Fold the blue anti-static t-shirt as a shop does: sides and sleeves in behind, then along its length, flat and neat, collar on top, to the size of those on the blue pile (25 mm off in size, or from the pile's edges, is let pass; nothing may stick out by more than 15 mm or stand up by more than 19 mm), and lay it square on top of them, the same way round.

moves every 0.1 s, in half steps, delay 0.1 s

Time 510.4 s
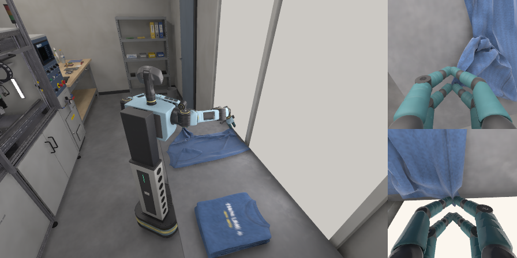C534 R595728608544589514473498596000t518494631i519509631m481506632r481496632e547651533 L481722602508600499491500400000t519502631i519493633m481493632r481507632e401653612

R491520512 L491542518
R493518512498500500500 L491538516500506500500
R492516508 L493534514
R494514506498500500500 L493530512502504500500
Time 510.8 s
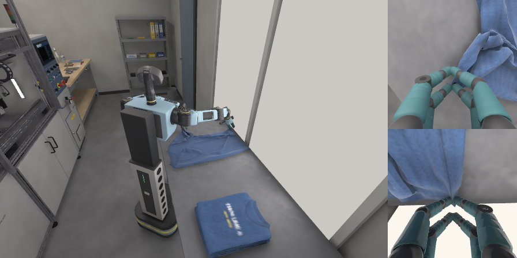C534 R594732611542590513473499596000t518494631i519509631m481506632r481496632e544654538 L480730606509600498487499401000t519502631i519493633m481493632r481507632e401657612

R494508504 L494518508
L496508502
hold
hold
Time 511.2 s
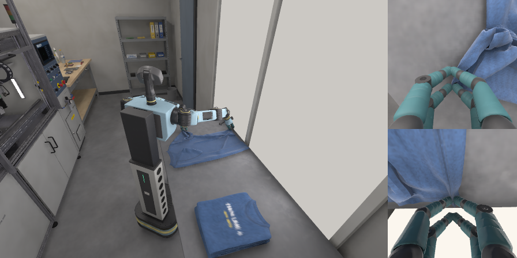C534 R594734612542590512473500596000t518494631i519509631m481506632r481496632e542655540 L479734608508600499486500401000t519502631i519493633m481493632r481507632e400658611

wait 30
Rt501526483i500462472m500463470r500538468 L498500500t500474482i500539469m500540469r500460469
Rt501512492i500478487m500480486r500520485 Lt500490492i500522485m500523485r500477485
Rt501492499i500503498m500506497r500493497 Lt500511498i500496496m500497496r500503496
Rt501484500i500514500m500517499r500481499 L498502500t500517500i500484499m500485499r500515499
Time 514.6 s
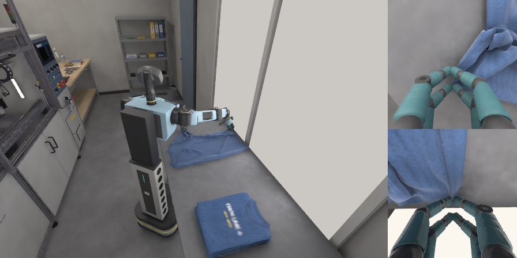C534 R594734612542590512473500596000t518493631i519509631m481506631r481496632e542655540 L479734608508600499486500401000t519504631i519494632m481492632r481508632e401658611

R498496498t500483501i500517501 L498502500500500502500t500518501m500482499r500517499
Ri500513501 Lt500512501m500486501r500514501
Rt500497500i500505500 L496500500m500494500r500506500
L496502500m500499500
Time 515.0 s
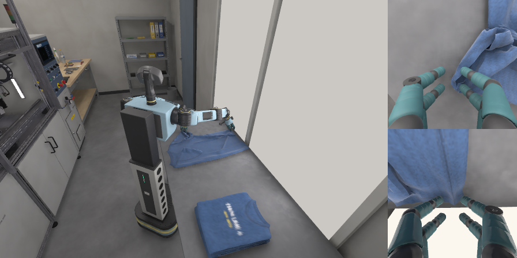C534 R594734612542590512473500596031t518476631i519523631m481522631r481479631e542655540 L479735608507600499486500401027t519522631i519479631m481477631r481523631e401659611

hold
R496494498 L498500500500500502500
R496488496 L498490500
R496480496500500502500 L496480500500498504500
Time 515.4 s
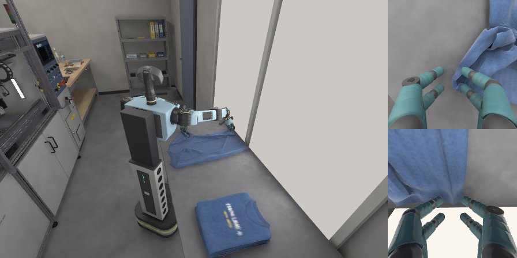C534 R594734613542590512473500596030t519477631i519523631m481523631r481477631e542655540 L479735608507600499486500401029t519523631i519478631m481476631r481524631e401659611

R498472496 L496472500502494504500
R498466496500500502500 L494466500502492506500
R500464494498500504500 L494464496500492504500r500499500
R502464490498500504500 L492462494500490504500
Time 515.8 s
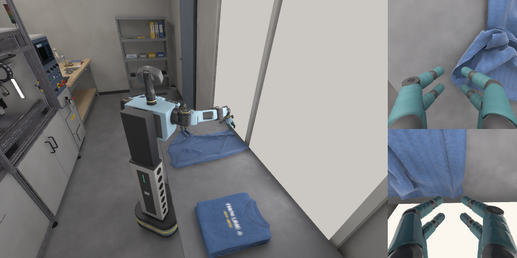C534 R594729612541590512473500596030t519477631i519523631m481523631r481477631e543653539 L479730608504600500489500401029t519523631i519477631m481476631r481524631e402657611

R503464488498500504500 L488462491500488504500
R505464486498500504500e506478492 L485460487500488502500
R509464482498500506500 L483460481500486502500
R511464477498500506500 L481462477500486502500
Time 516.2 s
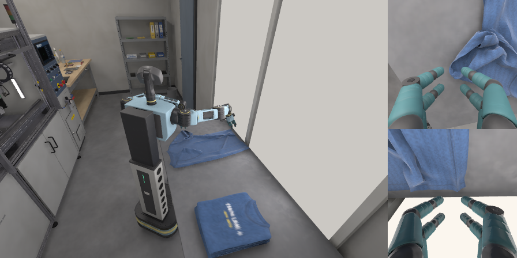C534 R595724610539592511473500596030t519477631i519523631m481523631r481477631e545650537 L477724607503600500496500400029t519523631i519477631m481476631r481523631e401653612

R515466473498500506500 L477464473500486504500
R517468473 L476468469498488502500
R519472473498500504500 L476470467498490502500
R517476473498500504500 L476474467498490502500
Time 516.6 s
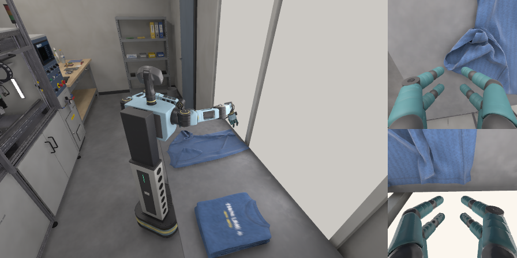C534 R598718606536593510473500596030t519477631i519523631m481523631r481477631e547647533 L473718602501600500504500400030t519523631i519477631m481476631r481523631e398650614

R515480473498500504500 L478480469500490502500
R513484477 L481484473500492502500
R507488484500500502500 L485490483
hold
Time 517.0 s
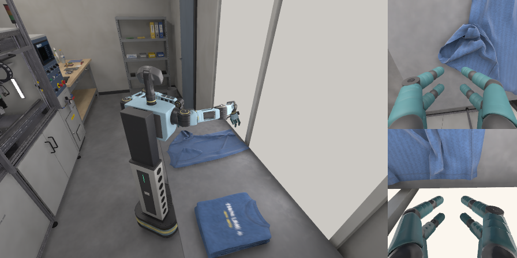C534 R601715602533594509473500596030t519477631i519523631m481523631r481477631e549646530 L470714597501600500509500400030t519523631i519477631m481476631r481523631e396648614

R498496496
hold
L498498498
hold
hold
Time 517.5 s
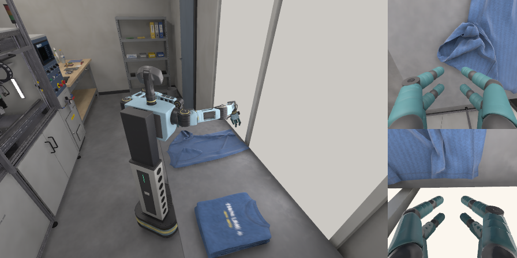C534 R601715602533594510473500596030t519477631i519523631m481523631r481477631e549645529 L470714597500600500510500400030t519523631i519477631m481476631r481523631e396648614

L498498498
L498498498
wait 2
B500500499
B501500496
B501501492
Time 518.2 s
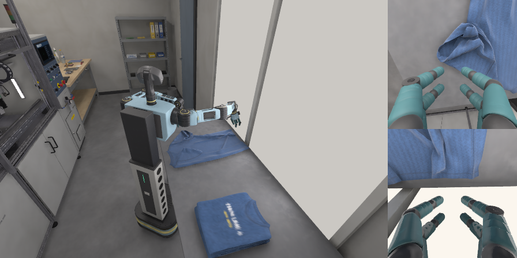C534 R602715601533594509473500596030t519477631i519523631m481523631r481477631e549645529 L470714596500600500509500400030t519523631i519477631m481476631r481523631e396648614

B502501489
B502501486
B502501485
B502501486
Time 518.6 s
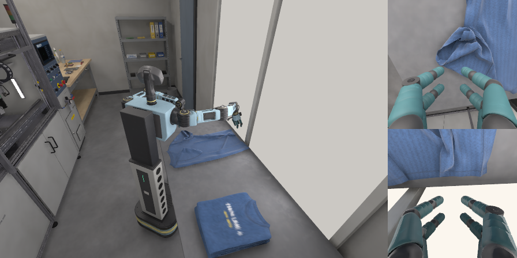C534 R605715596533594508477500597030t519477631i519523631m481523631r481477631e550645526 L473714595500600500506500400030t519523631i519477631m481476631r481523631e399648616

B502501487
B502500489
B501500493
hold
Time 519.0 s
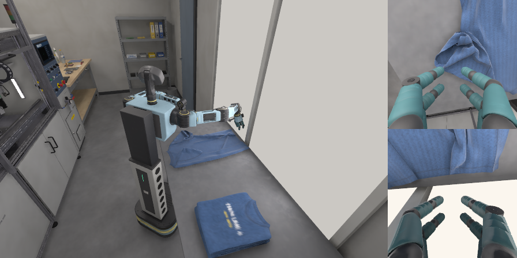C534 R608715590533594507480500598030t519477631i519523631m481523631r481477631e550645522 L476714594500600500502500400030t519523631i519477631m481476631r481523631e404648618

B500500499
B501500498
B501501496
B501501495
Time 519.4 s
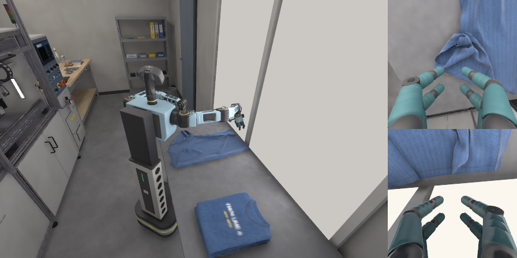C534 R608715589534594507481500598030t519477631i519523631m481523631r481477631e550645521 L477714594500600500501500400030t519523631i519477631m481476631r481523631e404648618

B501500494
B501500492
B501501492
B501501492
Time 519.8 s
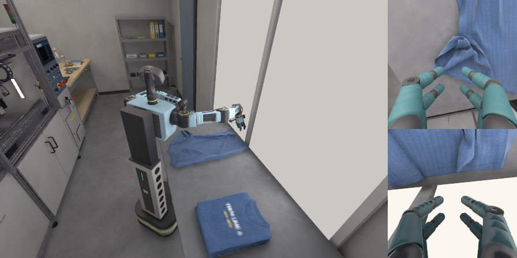C534 R610715585534594506483500599030t519477631i519523631m481523631r481477631e551645519 L479714594500600500499500400030t519523631i519477631m481476631r481523631e407648619

B501500492
B501500493
B501501494
B501501495
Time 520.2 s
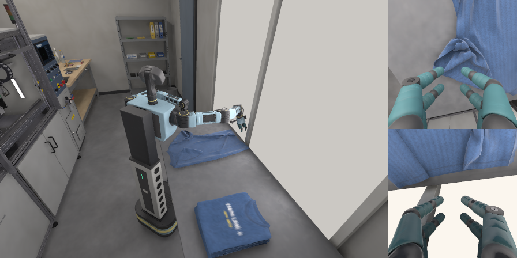C534 R611715582534594505485500599030t519477631i519523631m481523631r481477631e551645517 L480714593500600500497500400030t519523631i519477631m481476631r481523631e409648620

B501500496
hold
hold
Rr500499500
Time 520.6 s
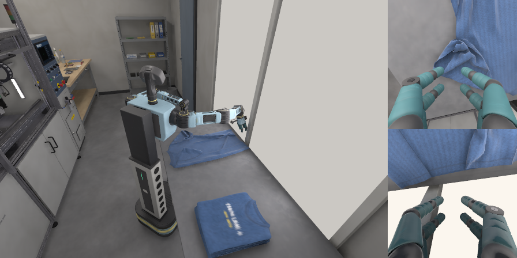C534 R612715581534594505486500599030t519477631i519523631m481523631r481478631e551645516 L481714593500600500496500400030t519523631i519477631m481476631r481523631e410648621

hold
Rr500498500
hold
hold
Rr500497501
hold
Rr500497501
hold
Rr500497500
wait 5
R496498498
hold
Rr500497501
Rr500497501
hold
R490498502500498500500 L496498506500498498500
R479496511502494498500 L497498516502492496500
R465496522502490498500r500501500 L495498528504488494500
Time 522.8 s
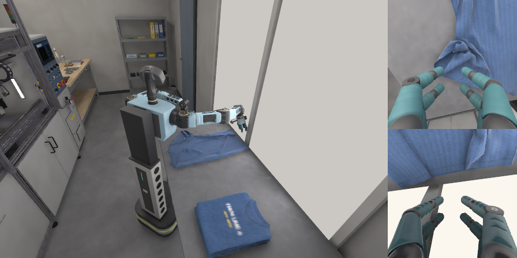C534 R612715581534594505486500599030t519477631i519523631m481523631r481475632e551645516 L481714593500600500497500400030t519523631i519477631m481476631r481523631e410648621

R455496530502486496500 L494498536504484494500
R448496537502484496500r500502499 L492498542506480492500
R442496539502482496500r500502499 L492496546506478490500
R438496541504480498500 L492496550506476490500
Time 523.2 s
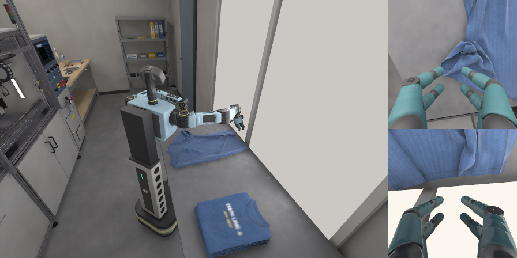C534 R605715586535593508478499598030t519477631i519523631m481523631r481476632e551645515 L481713599504600502506502400030t519523631i519477631m481476631r481523631e407648622

R434496543504478498500 L493496554506476490500
R432496547504478496500 L493496558506474490500
R428496552504476496500e497492520 L493496560507474488500
R425496554504476496500 L493496562507472488500
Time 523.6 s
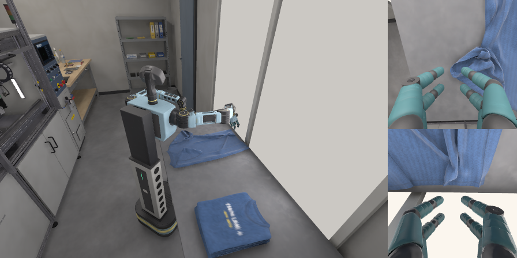C534 R595714594536592515466498594030t519477631i519523631m481523631r481477631e551645515 L480713608509599506521504402030t519523631i519477631m481476631r481523631e401647624

R422496552504476496500 L491496565507472488500
R423496554504474496500 L491496567507470488500
R423496554504474496500 L491496567507470486500
R421496556504474496500 L491496569509470486500
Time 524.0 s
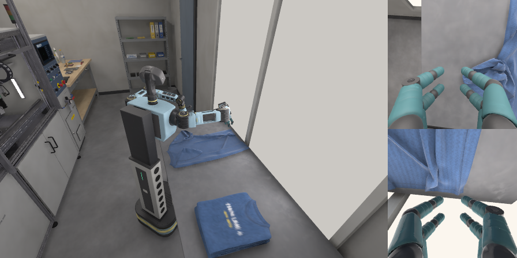C534 R582714604536591522453498588030t519477631i519523631m481523631r481477631e550643518 L479712620515598512537506407030t519523631i519477631m481476631r481523631e396648625

R421496556504474494500 L491496569509470488500
R419496556504474494500e486496541 L493496568507470488500
R421496556504474496500 L493496566507470488500
R423496554504474496500 L493496564507470486500
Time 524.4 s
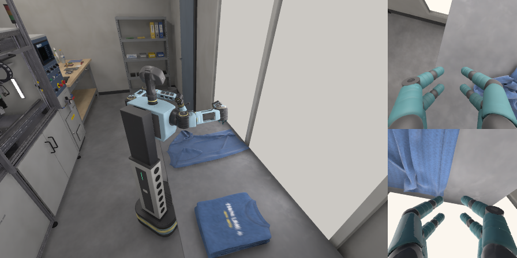C534 R568714614535589529439498580030t519477631i519523631m481523631r481477631e548643524 L478712632520596520554507416030t519523631i519477631m481476631r481523631e392648626

R424498552504474496500 L493496564507470486500
R426498550504476496500 L493496562507472488500
R428498550504476496500 L493496560507472488500
R432496547504478496500 L493496556507474490500
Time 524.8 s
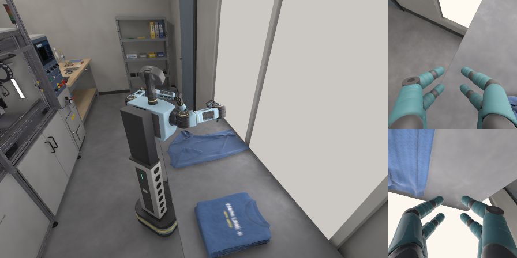C534 R555713624533587536428498569030t519477631i519523631m481523631r481477631e545644530 L478711644523593527569504428030t519523631i519477631m481476631r481523631e389648626

R438496545504480496500 L495496552507476490500
R442496541504480496500e476502539 L494496550507478490500
R446496537502482496500e476496533 L496498546506478490500
R450496535502484498500 L496498542506480492500
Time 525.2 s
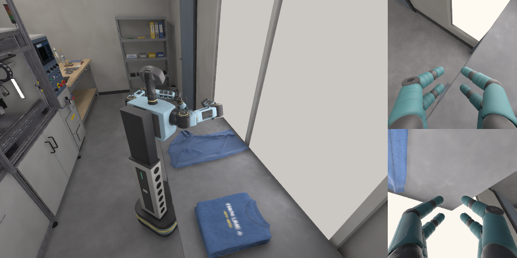C534 R544713632530586542420499560030t519477631i519523631m481523631r481477631e541644537 L477711654524591535579502439030t519523631i519477631m481476631r481523631e388649626

R455496530502486498500 L496498536506482492500
R465498522502488498500 L495498526504488494500
hold
hold
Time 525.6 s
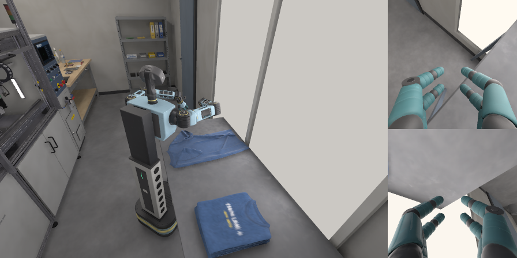C534 R536713638527585545415500552030t519477631i519523631m481523631r481477631e538644541 L476711662524589539585500448030t519523631i519477631m481476631r481523631e388649626

L500496498502498500500
R500500498 L500498498
hold
hold
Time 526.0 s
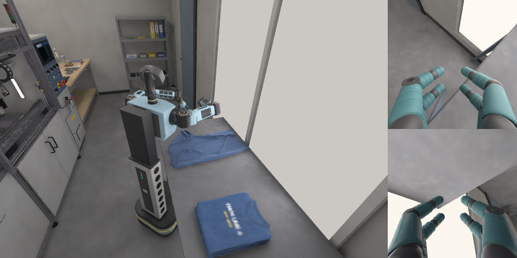C534 R535713639527585545414500551030t519477631i519523631m481523631r481477631e538644542 L476711662524588540586500449030t519523631i519477631m481476631r481523631e389649626

hold
hold
R502498496
hold
hold
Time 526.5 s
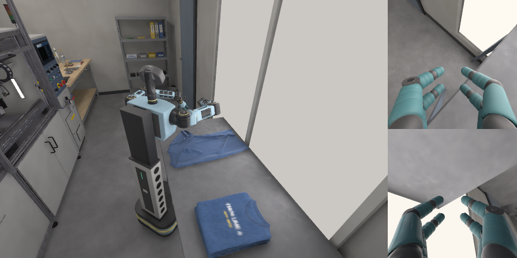C534 R535713639527585545414500551030t519477631i519523631m481523631r481477631e538644542 L476711662524588541586500449030t519523631i519477631m481476631r481523631e389649626

hold
hold
B501500494
B503501483
B504503471
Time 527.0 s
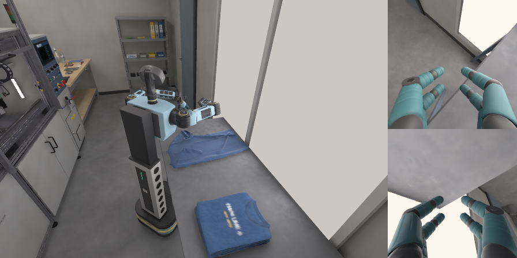C534 R537713637528585545415500552030t519477631i519523631m481523631r481477631e538644541 L478711662525588540586500448030t519523631i519477631m481476631r481523631e389649626

B506503461
B508504451
B510504442
B510505434
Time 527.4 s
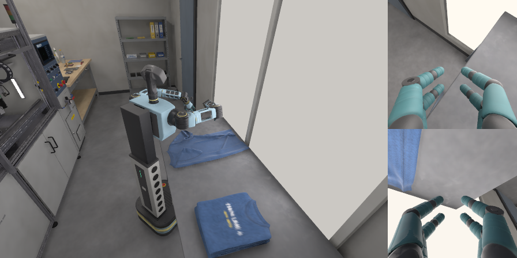C534 R552713625533585541422500563030t519477631i519523631m481523631r481477631e541644531 L497711657529588537578500438030t519523631i519477631m481476631r481523631e403649633

B511505429
B512506425
B513506423
L498498498 B513505422
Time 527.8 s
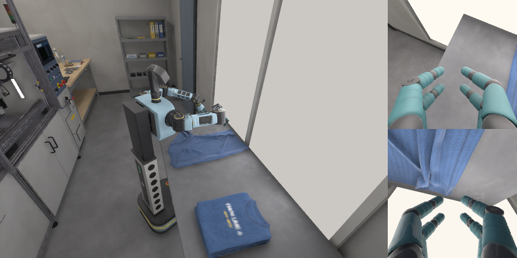C534 R575713600541585533438500578030t519477631i519523631m481523631r481477631e542644511 L528711643537588529563500422030t519523631i519477631m481476631r481523631e429649640

B512505424
B511505428
B510505434
B509504441
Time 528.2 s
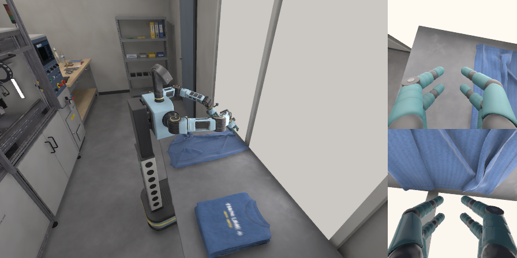C534 R591713570548585523457500590030t519477631i519523631m481523631r481477631e540644490 L555711622542588520544500410030t519523631i519477631m481476631r481523631e459649641

B508504450
B507503459
B505503470
B503502482
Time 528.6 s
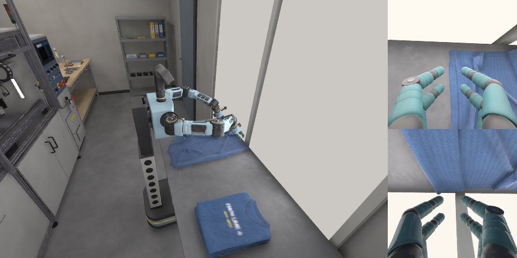C534 R598713549550585516470500595030t519477631i519523631m481523631r481477631e535644476 L570711606545588514530500405030t519523631i519477631m481476631r481523631e479649638

hold
hold
hold
hold
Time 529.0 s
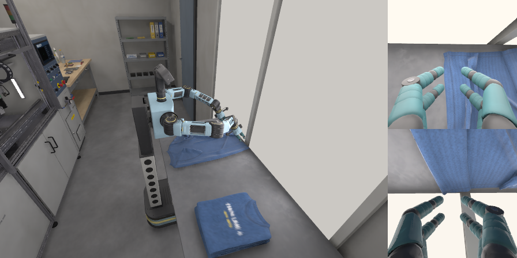C534 R599713546551585515472500596030t519477631i519523631m481523631r481477631e534644473 L572711604545588513528500404030t519523631i519477631m481476631r481523631e483649637

hold
R504504502500500498500 L506504502500500498500
R508508506 L514508503502500496500
R512514509502500496500 L524514505502500494500
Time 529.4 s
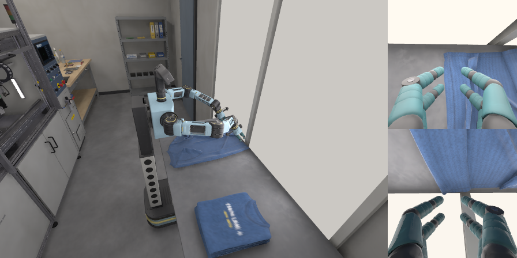C534 R599713546551585515472500596030t519477631i519523631m481523631r481477631e534644474 L572711604546588513529500404030t519523631i519477631m481476631r481523631e483649637

R515518511502500494500 L528518507502500494500
R519520511504500492500 L530522509502502492500
R518524509504502492500 L532524508504502492500
R521526511504502492500 L534526508504502490500
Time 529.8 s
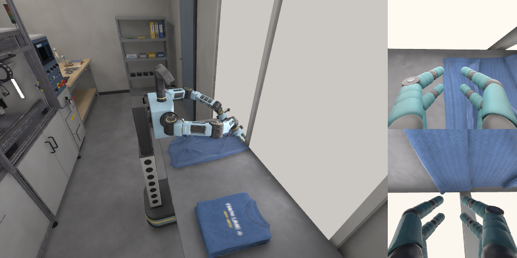C534 R603717548554583516472500596030t519477631i519523631m481523631r481477631e534647477 L578715605549586514528500404030t519523631i519477631m481476631r481523631e485651634

R519528511502502492500 L534530508504500490500
R518530509502500492500 L532534508504500490500
R518532507502500492500 L532534508504500490500
R518534507502500492500 L530536509502502490500
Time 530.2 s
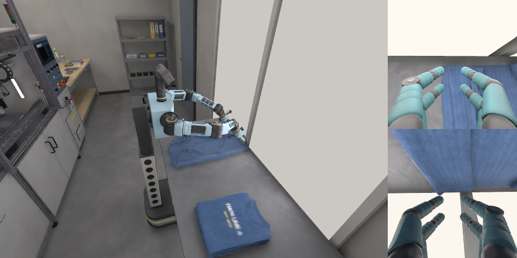C534 R607722550557580516473500596030t519477631i519523631m481523631r481477631e534651481 L585720607553583516528500404030t519523631i519477631m481476631r481523631e487655630

R518532505502500494500 L528538509502502490500
R514532503502500496500 L526538507502500490500
R510532502502500496500 L522538507504500492500
R504532502 L514536503502500494500
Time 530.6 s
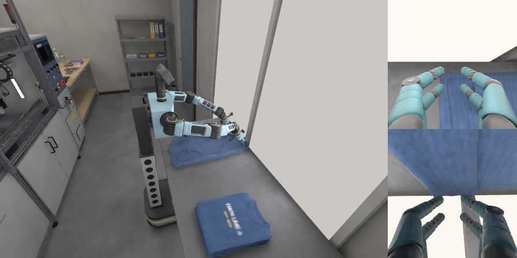C534 R610728551560578517473500596030t519477631i519523631m481523631r481477631e533655486 L590727609557580516527500404030t519523631i519477631m481476631r481523631e489659626

R500530500 L506536502
R496526500 L500532502
R496522498 L498528500
R498514494 L498518500
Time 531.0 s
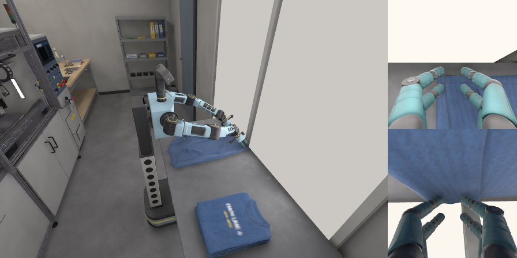C534 R611733552561578517473500596030t519477631i519523631m481523631r481477631e532659488 L592733609559579517527500404030t519523631i519477631m481476631r481523631e491662622

R499506488
R499500484 L496502500
R499500480
R501500478i500499500 L496500502
